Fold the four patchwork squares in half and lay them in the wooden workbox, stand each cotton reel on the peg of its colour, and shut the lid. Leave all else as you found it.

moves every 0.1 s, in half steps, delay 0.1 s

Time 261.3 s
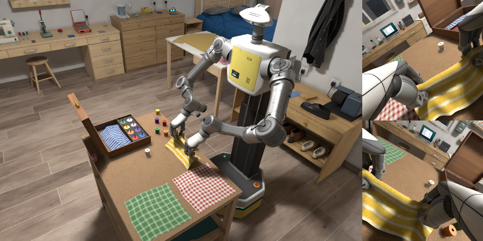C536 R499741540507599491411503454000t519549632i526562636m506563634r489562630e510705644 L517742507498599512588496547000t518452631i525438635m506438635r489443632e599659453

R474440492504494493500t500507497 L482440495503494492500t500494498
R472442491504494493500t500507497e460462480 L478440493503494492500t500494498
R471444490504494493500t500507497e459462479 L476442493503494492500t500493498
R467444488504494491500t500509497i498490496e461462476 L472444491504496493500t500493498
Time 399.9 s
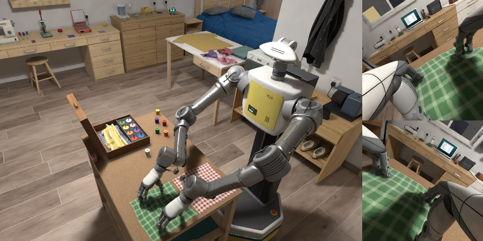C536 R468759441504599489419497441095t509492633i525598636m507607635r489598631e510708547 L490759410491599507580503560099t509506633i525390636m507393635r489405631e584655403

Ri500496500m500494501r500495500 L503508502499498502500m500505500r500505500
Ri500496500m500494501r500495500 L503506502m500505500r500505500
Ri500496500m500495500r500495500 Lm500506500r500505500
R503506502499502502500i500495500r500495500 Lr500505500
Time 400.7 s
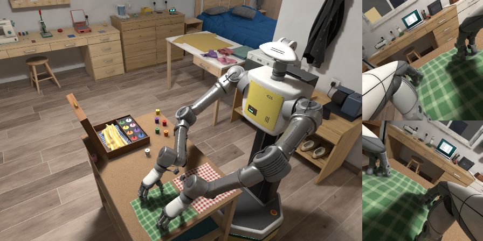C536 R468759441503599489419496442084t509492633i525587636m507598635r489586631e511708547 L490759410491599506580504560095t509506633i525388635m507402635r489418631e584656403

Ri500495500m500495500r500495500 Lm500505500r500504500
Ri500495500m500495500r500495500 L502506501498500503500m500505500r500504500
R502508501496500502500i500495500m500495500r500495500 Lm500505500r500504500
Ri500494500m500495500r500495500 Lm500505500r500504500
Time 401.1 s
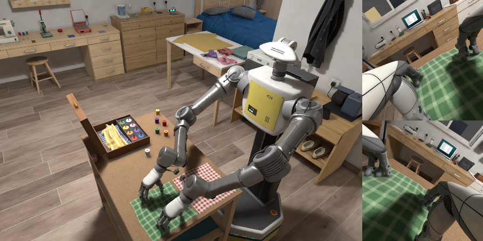C536 R467759441503599489419496442079t509492633i525581636m507593635r489580631e511708547 L490759410491599506580504560093t509507633i525388635m507408635r489423631e584656403

R503506502i500495500m500495500r500495500 L502508501m500505500r500504500
Ri500494500m500495500r500495500 L502508501498500503500m500505500r500504500
Ri500494500m500495500r500494500 Lm500505500r500504500
Ri500494500m500495500r500494500 Lm500505500r500504500
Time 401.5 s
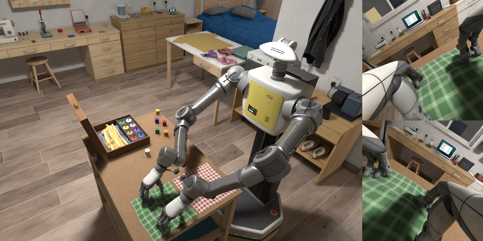C536 R468759441503599489419496441073t509492633i525574636m507587635r489574632e511708548 L490759410491599506580504560090t509507633i525388635m507413635r489428631e584656403

Ri500494500m500495500r500494500 Lm500505500r500504500
Ri500494500m500495500r500494500 Lm500505500r500504500
R502508501i500494500m500495500r500494500 Lm500505500r500504500
Ri500494500m500495500r500494500 Lm500505500r500504500
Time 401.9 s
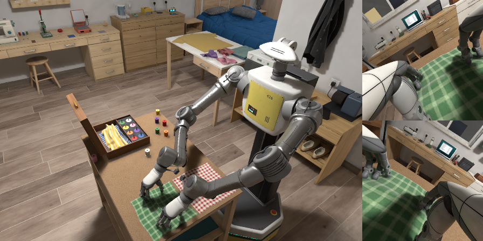C536 R468759441503599489419495441066t509492633i525567636m507582635r489567632e511708548 L490759410491599506580504560087t509507633i525388635m507419635r489433631e584656403

Ri500494500m500495500r500494500 L502508501498498503500m500505500r500504500
Ri500493500m500494500r500494500 Lm500505500r500504500
Ri500493500r500494499 L503508502m500506500r500504500
R503508502499500502500i500492499m500494500r500494499 Lm500506500r500504500
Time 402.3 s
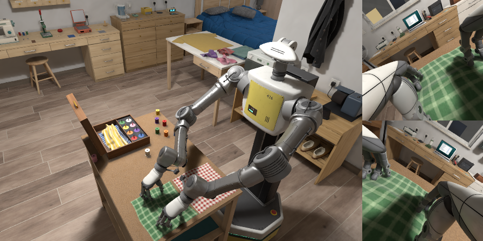C536 R467759441502599488419495442063t509491633i525561636m507579636r489560632e511708548 L490759410490599505580505560086t509507633i525388635m507422636r489437631e584656403

Rt500505501i499496499m500498499r500502500 Lm500501499r500501501
Rt501510502i499496498m500497499r500505500 L503508502t501491502i500503501m499502499r500471500
Rt501514502i499496498m500495498 Lt501486502i500506501m499503498
Rt501514502i499496498 Lt501486502i500506502m500503499
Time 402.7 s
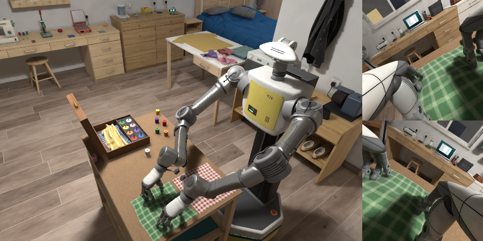C536 R467759441502599488419494442058t509491633i525553635m507577636r489557631e511709548 L490759410490599505579505561085t509507633i525388635m507423635r489440632e584656403

Rt500513502 Lt501486502
R498506499t500513502 Lt500487501
Rt500513502r500499500 L498508499498500503500t500487501
Rt500513502 L498506499t500487501i500501500
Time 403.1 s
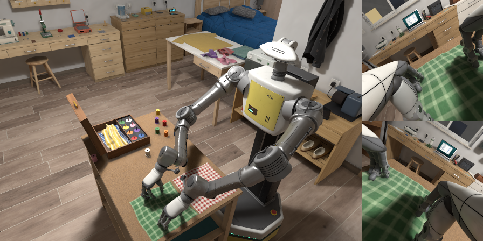C536 R468759441503599489419496441051t509494633i524549633m507573634r489560631e511708548 L491759410490599506580504560078t510504633i525394637m507426634r489412631e584656403

Rt500513502 Lt500487502
Rt500513502 Lt500487502
Rt500512502 Lt500487501m500501500
R500506500t500512502 Lt500487501
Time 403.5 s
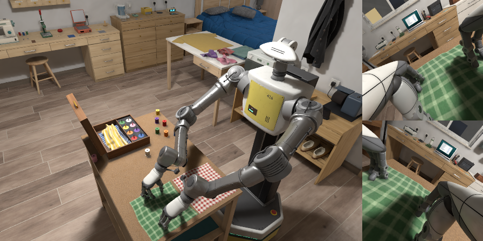C536 R468759441503599489419496441051t509494633i523549633m507573634r489559631e511708548 L491758410490599506580504560075t510504633i525399638m507426634r489412631e584656403

Rt500512502 Lt500487501
Rt500512502 Lt500487501r500501500
R498504499t500511502i500502501m500501501r500502501 Lt500488502i500496499m500499501r500500501
R498500499t500507501i503519505m500512502r500515503 L498502499t500493502i500494499m500488503r500493501
R498498499499500502500t500500501i504544506m500525503r500539503 L498498499499500502500t499500501i500492498m500475503r500485500
R500496500500500500500t499495499i503553501m500530501r500544500 L498496499500500500500t499505500i500492498m500470501r500483499
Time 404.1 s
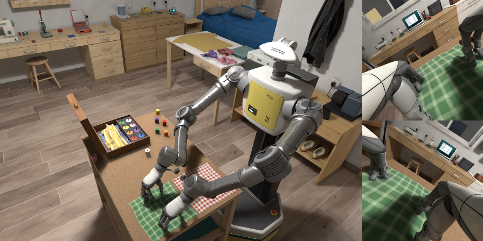C536 R468758441503599489419496441057t510497634i525560637m507580636r489569633e511708548 L491758410490599506580504560079t510503634i524396637m507420636r489408632e584656403

R502496501501500498500i499538497 L501496498501500498500t499506499m500475499r500486499
R503496502501500498500t499495499i497520496m500514498r500514497 Lt499505498m499480497r500491500
Rt500499499r500507498 L502496501500500500500t500502500
Lm500497499
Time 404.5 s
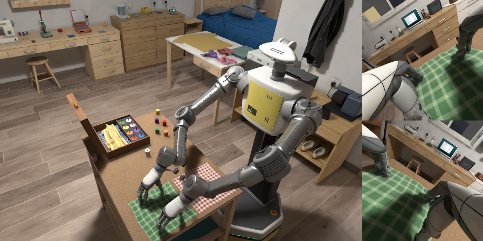C536 R467758441504599490419497441097t509492634i525604637m507607636r489607633e510708547 L490758410492599507580503560101t509508633i524390636m507391636r489391631e584655403

R501498503t500501500
Lt500498501m500502501
hold
hold
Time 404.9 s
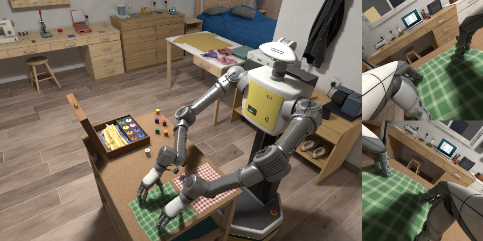C536 R467758441504599490419497441102t509492633i525610635m507610635r489611631e510708548 L490758410492599507580503560103t509508634i524390636m506388635r489389632e584655403

hold
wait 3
R502500501
L503500502
R502502501 L503502502
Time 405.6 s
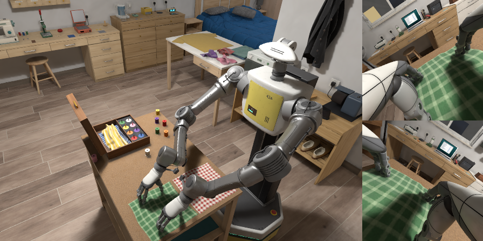C536 R467758441504599490419497441102t509492633i525610635m507610635r489611631e510708548 L490758410491599506580503560102t509508634i524390636m506389635r489389632e584655403

R502504501 L502504501
R502504501 L502504501
hold
hold
hold
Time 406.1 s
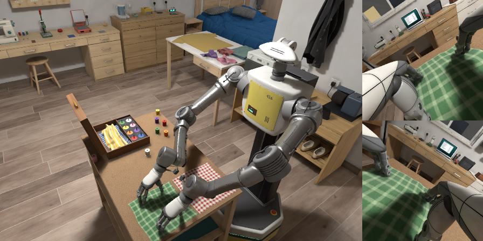C536 R467759441504599490419497441102t509492633i525610635m507610635r489611631e510708547 L490759410492599507580503560103t509508634i524390636m506389635r489389632e584655403

R502502501 L502504501500500500500
hold
R502504501 L501506503
Rm499501500
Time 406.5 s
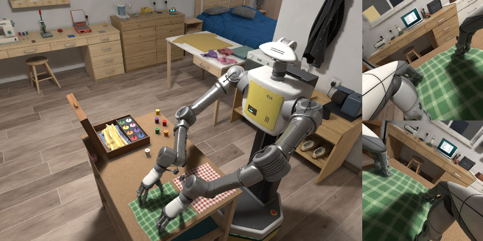C536 R467759441504599490419497441103t509492633i525610635m507610635r489611631e510708547 L490759410492599507580502560103t509509633i524390636m506389635r489389632e584655403

Lm501500500
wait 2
L503508502
Rt500501500
hold
Rt500502500
Rt501503501 Lm500501500
R502504501t501505502i500501500m499500500 Lt500498500i500498499
Rt501507502i500498500m500496500r500496500 Lt501495501i500502500m500505500r500503500
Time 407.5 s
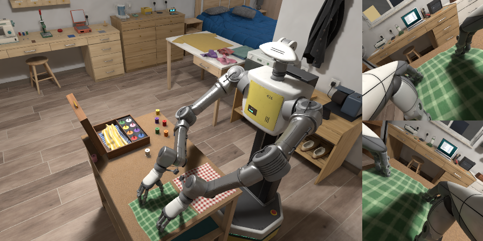C536 R468759441504599490419497441103t509492633i525611635m506611635r489611631e511708547 L490759410492599507580502560103t509509633i524390636m506389635r489389632e584655404

Rt501506501i500497500m500495500r500495500 Lt501494501i500502500r500504500
Rt501505500r500495500 L501506503m500506500r500504500
Rm500494500r500495500 Lt501493501m500506501r500504500
Rt501506500i501504498r500495500 Li501496498m500506501r500504500
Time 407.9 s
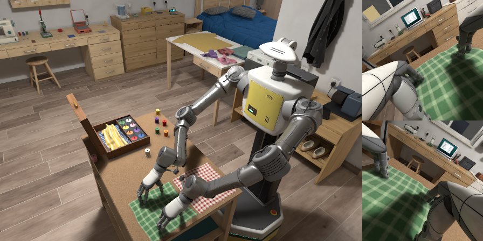C536 R468759441504599490419497441096t509493633i524603637m506609635r489606631e511708547 L490759410492599507580502560099t509509633i524396637m506391635r489393632e584655404

Rt501507501i501506498m500494501r500495500 Lt501493501i501495498m500506501r500504500
Rt501508501i501509498m500494501r500495500 L503508502t501493501i501491498r500504500
Rt500503501r500495500 Lt501493501r500504500
R502506501i500507498r500495500 Lt501492501r500504500
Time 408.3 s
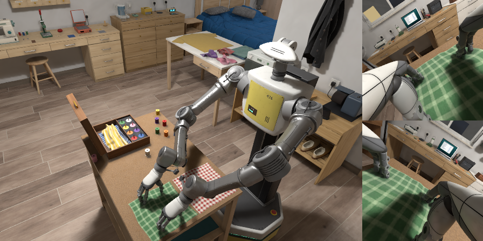C536 R468759441504599490419497441095t510495633i525607637m506606635r489599631e511708547 L490759410492599506580503560098t509507633i525393637m506392635r489398631e584656403

Rm500495500r500495500 Lr500504500
Rr500495500 Lt500497501r500505500
Rt500502500m500495500r500495500 Lt501487502i500503501m500504501r500494500
Rm500495500r500495500 Lt501473502i499511503m500508501
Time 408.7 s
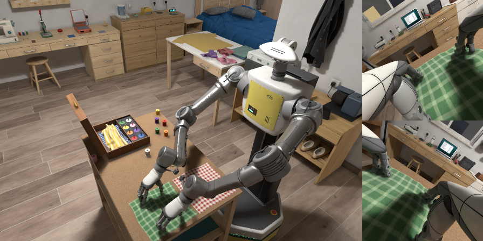C536 R468759441504599490419497441096t510495633i525612635m506604635r489594631e511708547 L490759410492599506580503560099t509506633i525390636m507392635r489403631e584656403

Rr500495500 Lt502459499i499518503m500512500
Rr500495500 Lt502460498i499515502m500512500
Rm500495501r500495500 L500508500t502463497i499511501m500510500r500501500
Rm500495501r500495500 L497508498t502467494i500510498m500509499r500505500
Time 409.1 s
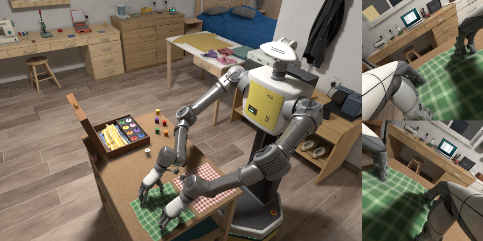C536 R468759441504599490419497441094t510496633i525612635m507602635r489587631e511708547 L491758410493599507580501560066t512487635i524407639m506403635r489396631e584655404

Rm500495500r500495500 Lt502472492i500516496m500515499r500508500
Rm500495500r500495500 Lt500483493i500517495m500515498r500510500
R502506504t500502501m500495500r500495500 Lt500485495i499521495m500517498r500511500
Rr500495500 L504506505t499489497i499513497m500518498r500511500
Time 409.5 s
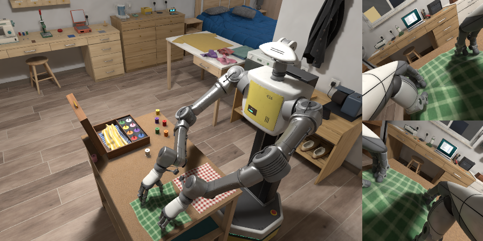C536 R467759440503599490419497441095t509494633i525612635m506599635r489581631e511708547 L490759409491599506580503560017t519453627i524425634m507415634r489406631e584656403

R502504504r500495500 Lt499491497i500508497m499515498r500511500
Rm500495500r500495500 L504506505t499493498i500506499m499512499r500511500
Rt500501500m500495500r500495500 L505508503t499493498i500506498m500509499r500512500
Rm500495500r500495500 Lt499493498i500507499m500506500r500515500
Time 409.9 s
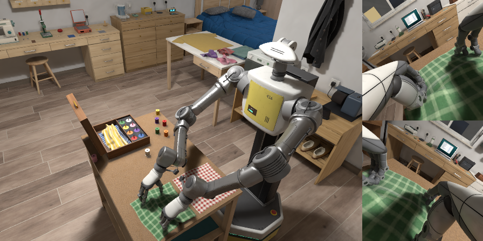C536 R467759440504599490419497441093t510495634i525612635m507598635r489574631e511708547 L490759410491599506580503560000t520445625i524434632m506433632r489414632e584656403

Rm500495500r499495500 Lt499492497i499509497m500505499r499518499
R502506504r499495500 Lt499492496i499510497m500504499r499519499
Rm500495500r500495500 Lt499491496m500504499
Rr500495500 Lt499491496i499511497m500503500r500514498
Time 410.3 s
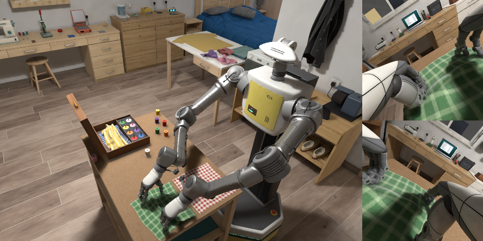C536 R467759441504599490419497441093t510495633i525612635m507596635r488568631e511708547 L490759409491599505580504560000t520443626i524435633m506439631r489421633e584656403

Rm500495500r500495500 Lt499491496r500514498
R502508501r500495500 L506510506t499490496i499513496m500502500r500514498
Rr500495500 Lt500489495m500503499r500515498
R502506504m500495500r500494500 Lt500489494i499514495
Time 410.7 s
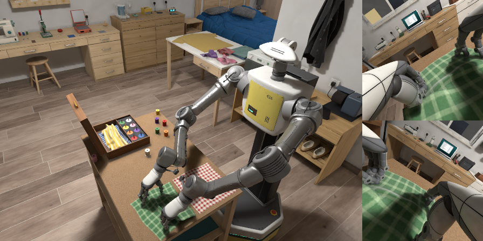C536 R467759440504599490419497441093t509495633i525612635m507596635r489562632e511708547 L490759409491599505580504560000t520442627i524435634m506441632r489425633e584656403

Rr500494500 Lt500489494m500503500r500512498
Rr500494500 Lt500489494
Rm500495500r500494500 L508510506t500489494i497515495r500512498
L508508506t500488494m500502499
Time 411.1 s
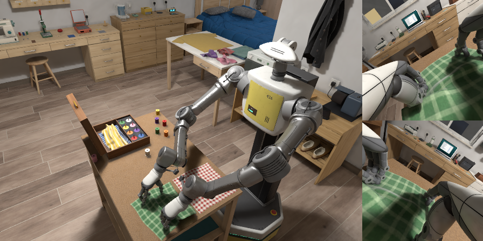C536 R467759440504599490419497441092t510495633i525612635m507595635r488555632e511708547 L489759409491599505580504560000t521441627i525435634m506443632r489427634e584656403

Lt500488494m500502499r500512497
Lt500487494i498516494m500503499
Lt500487493r500508498
Rt500504501m499499500r500506501 L504508505t500487493
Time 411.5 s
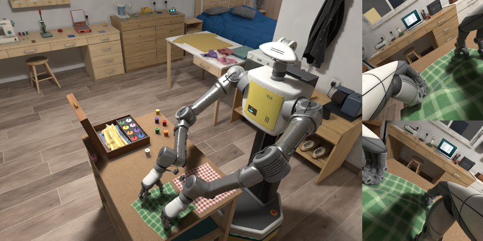C536 R467759440504599490419497441092t510495633i525612635m507595635r488552632e511708547 L490759409491599506580504560000t521441628i524434635m506445632r489434632e584656403

Rt501518502i500492502m499496500r500539501 Lt500486492i498518493r500507499
Rt501531501i499485503m499492499r500546499 Lt500486492m500502499
Rt502539499i499482503m500489499 Lt500486492
Rt502536498i499489501m500490499r500516498 Lt500487492
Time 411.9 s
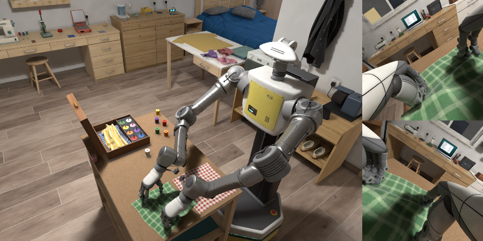C536 R468758441504599490419498441075t511503635i524597639m506592635r488587632e511708547 L490759410491599506580504560000t521441628i524434635m506445632r489435633e584656403

Rt501530496i500494500m500490499r500506500 L503508502t500486492
Rt502528493i500490496m499482498r501500500 Lt500486492
Rt500520493i500489495m499481498r500497500 Lt500487492
Rt499512495i500489494m499483497r500494500 Lt500486492
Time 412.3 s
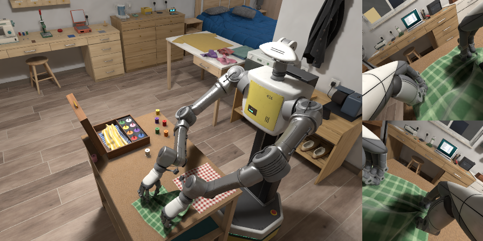C536 R467758440503599490419497441027t517540631i523584639m507581635r489591631e511708547 L490759410492599506580503560000t521441627i524434635m506445632r489437632e584656403

Rt500516494i500481494m499476497r500492500 Lt500486492
Rt500512496m500484498r500489500 Lt500487492
Rt499510497m500486498r500487500 Lt500487492
Rt499510497i500493498m500487497r500488500 Lt500487492r500504499
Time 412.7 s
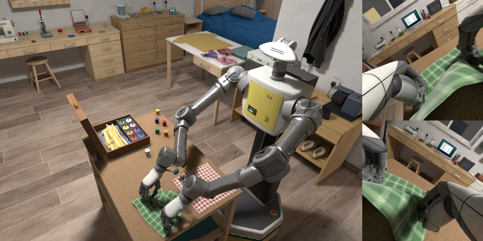C536 R467759441503599490419496441000t519551627i524568633m506564634r489581631e511708547 L490759410492599506580503560000t521441627i524434635m506445632r489437632e584656403

Rt499511496i500492498r500489500 Lt500487493
Rt500512495i499490497m499486496r500489500 Lt500487493
Rt500512494i499489497m499485495r500490500 Lt500487493
Rt500513494 Lt500486492
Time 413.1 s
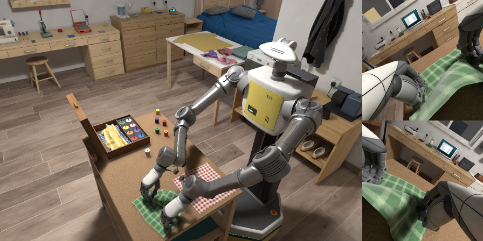C536 R467758441503599489419496441000t519551628i524568633m507563636r489567632e511708547 L490759410491599506580503560000t521441628i524434635m506445632r489437632e584656403

Rt500514493i499489496m499485494r500495500 Lt500486492m500502499
Rt500515493i499488496m499484494r500497500 Lt500486492
Rt500515493r500497500 Lt500486492
Rt501515493 Lt500486492
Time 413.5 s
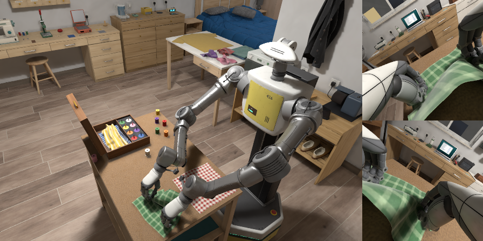C536 R467758440503599489419496441000t519551628i523567634m507562636r489561632e510708547 L490759410491599506580503560000t521441628i524434635m506446632r489437632e584656403

Rt501516493i499487496m499484494 Lt500486492
Rt501516492r500498499 Lt500486492
Rt501517492i499486495m498483493 Lt500486492
Rt501517492r500498500 Lt500486492
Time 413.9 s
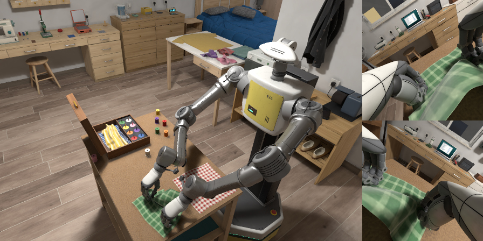C536 R467758441503599490419496441000t519551629i523567634m508561637r489560632e510708547 L490759410491599506580503560000t521441628i524434635m506446632r489437632e584656403

Rt501517492m498483493 Lt500486492
Rt501518492 Lt500486492
Rt501518492i499485495 Lt500486492
Rt501518491m500483492r500499500 Lt500486492
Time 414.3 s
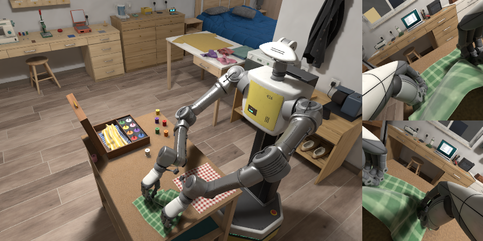C536 R467758440503599489419496441000t519551629i523568634m506561637r489558632e510708547 L490759410491599506580503560000t521441628i524434635m506446632r489437632e584656403

Rt501518491m500482492 Lt500486492
Rt501518491i499484494r500498500 Lt500486492
Rt501518491 Lt500486492
Rt501518490 Lt500486492
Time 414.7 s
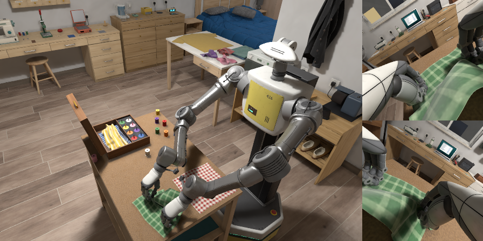C536 R467758440503599489419496441000t519551630i523568635m507560637r489557632e510708547 L490759410491599506580503560000t521441628i524434635m506446632r489437632e584656403

Rt501519490r500499499 Lt500486492
Rt501519490 Lt500486492
Rt501519491 Lt500486492
Rt501519491 Lt500486492
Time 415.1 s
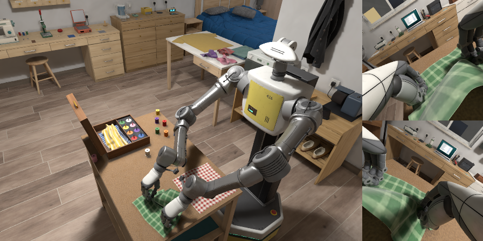C536 R467758440503599489419496441000t519551630i523568635m507560637r489557631e510708547 L490759410491599506580503560000t521441628i524434635m506446632r489437632e584656403

Rt501519490 Lt500486492
Rt501519490i499483494m498481492 Lt500486492
Rt501519490 Lt500486492
Rt501519490 Lt500486492
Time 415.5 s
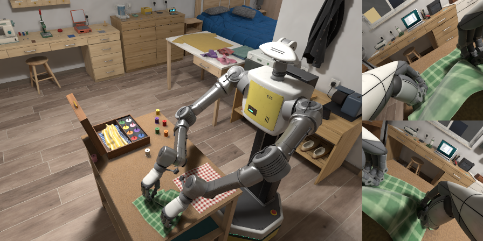C536 R467758440503599489419496441000t519551630i524567635m503559637r489556631e510708547 L490759410491599506580503560000t521441628i524434635m506446632r489437632e584656403

Rt501519491 Lt500486492
Rt501519491 Lt500486492
Rt501519490 Lt500486492
Rt501519490r500501501 Lt500486492
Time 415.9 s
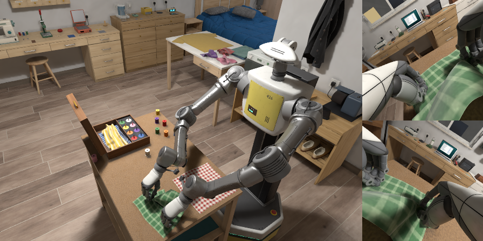C536 R467758440503599489420496441000t519552630i524568635m501558637r489554630e511708547 L490759410491599506580503560000t521441628i524434635m506446632r489437632e584656403

Rt501519490 Lt500486492
Rt501519490 Lt500486492
Rt501519490 Lt500486492
Rt501519490 Lt500486492
Rt501519490 Lt500486492
Rt501519490 Lt500486492
Rt501519490 Lt500486492
Rt501519490 Lt500486492
Rt501519490 Lt500486492
Rt501519490 L505502503t500486492
R502512508t501519490 L505500503t500486492
Rt501519490 L503498502t500486492
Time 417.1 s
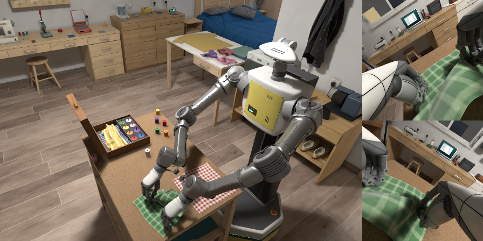C536 R467758440503599489420496441000t519552630i524568635m501557637r488553631e510708547 L490759410492599506580503560000t521441628i524434635m506446632r489439632e584656403

Rt501519490 Lt500486492
R501498503500500500500t501519490 L501498503500500500500t500486492
Rt501519490 Lt500486492
Rt501519490 Lt500486492
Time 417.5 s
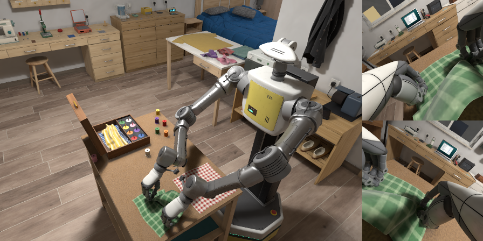C536 R467758440503599489420496441000t519552630i524568635m502555637r488552630e510708547 L490759410492599507580503560000t521441628i524434635m506446632r489441631e584656403

Rt501519490 Lt500486492
Rt501519490 Lt500486492
Rt501517491 Lt500486492
Rt500510495i500488496m504490495 Lt500486492
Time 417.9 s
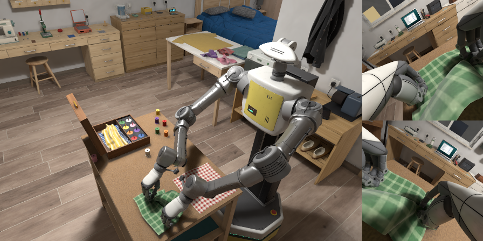C536 R467758440503599489420496441000t519552630i524568635m502554636r488552630e510708547 L490759410492599507580503560000t521441628i524434635m506446632r489441631e584656403

Rt499502500i500493498m504493497 Lt496520507i501504501m500492504r500497500
Rt499502499 L502494501t495524507i501500501m500489504r500493500
R502498501t499504499i499492498m501491496 L503488499t495525506i501496500m500486503r500491500
R502496501t499504498i499491497 L503480499t497518502i500491500m500488501r500490500
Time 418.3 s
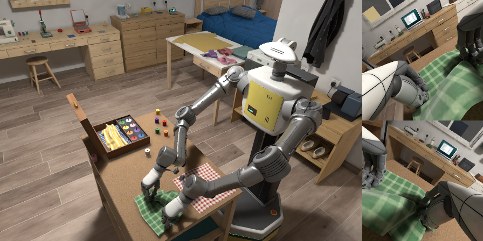C536 R467758440503599489420496441000t519552630i525568635m505555637r489555631e510708547 L490758410492599507580503560006t517458634i525436636m506437635r489436631e584655403

Rt499503499 L504474498t498513500i500490500m500489500r500490500
R502494501t499503499i499492497 L503464499t498512500i500489500m500489500r500489500
R502492501t499503499 L503458499t498511500i500489500m500489500r500488500
R502492501t499503499 L504456498t498511500i500489500m500489500r500488500e499464502
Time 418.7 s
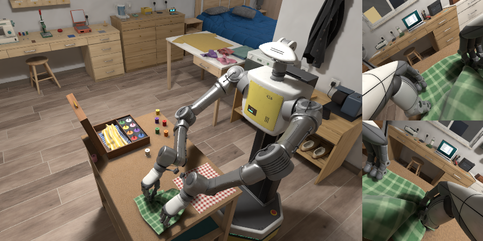C536 R467757440503599489420496441000t519552630i525568635m506555638r489555631e510708547 L490754409492599507580503560033t515474634i525424636m506424635r489425631e585651402

R502494501t499503499i499492498 L504454498t498511500i500489500m500489500r500488500
R502492501t499503499 L503454499t498511500i500489500m500489500r500489500
R502492501t499503499 L503456499
R502492501t499503499 L501460498499500502500
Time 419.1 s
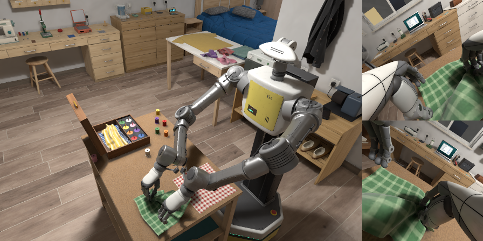C536 R467756440503599489420496441000t519552630i525568635m506555638r489555631e510707547 L491743409492599507580503560065t512489634i525408636m507408635r489408631e587643401

R502494501t499503499 L502464501
Rt499503499 L502472501
R501496503t499503499 L501478498e496484507
Rt499503499 L502488501e493492507
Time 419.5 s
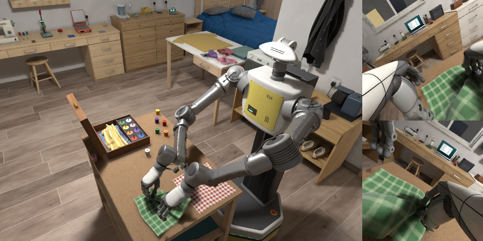C536 R467755440503599489420496441000t519552630i525568635m506555638r489555631e510707547 L491737408491599506580504560069t512492634i525406636m507406635r489406631e588638401

R502496501t499503499 L502494501e494498506
Rt499503499
Rt499503499 L502498501
Rt499503499
Rt499503499
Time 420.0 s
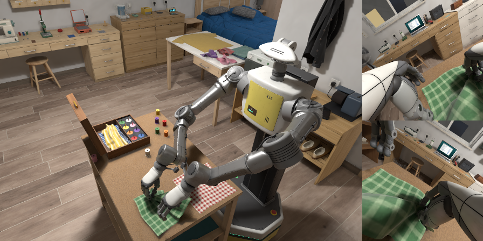C536 R467755440503599489420496441000t519552630i525568635m506555638r489555631e510707547 L491736408491599506580504560069t512492634i525406636m507406635r489406631e588636401

Rt499503499
R501494503t499503499 L502496501
R502490501t499503499
R502484501t499503499 L502494501
R502480501t499503499 L503492502
R501476503t499503499 L503488502
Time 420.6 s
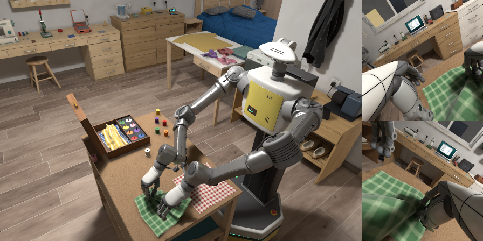C536 R467754440503599489420496441000t519552630i525568635m506555638r489555631e509706547 L491735408491599506580504560069t512492634i525406636m507406635r489406631e588636401

R502474504t499503499 L502488501
R502472504t499503499 L501490503
R501472503t499503499 L501490503
R502472501t499503499 L502488501
